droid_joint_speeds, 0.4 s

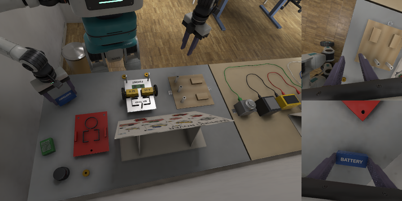R joints 93 77 -108 126 -99 77 -151, 343 -326 46, 0 0 -100, 37 -93 0, 90. L joints 109 78 -96 127 100 -97 -27, 339 330 183, 0 0 -100, 97 24 0, 41. Torso joints 352. Base. Camera 813 -123 736, -40 25 -88, 37 93 10

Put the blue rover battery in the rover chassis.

[0.27, -0.54, 0.18, -0.07, 0.37, 0.26, 0.66, 0.38, 0.00, 0.00, 0.00, 0.00, 0.00, 0.00, 0.00, 0.68, -0.002, 0.000, 0.000, 0.000]
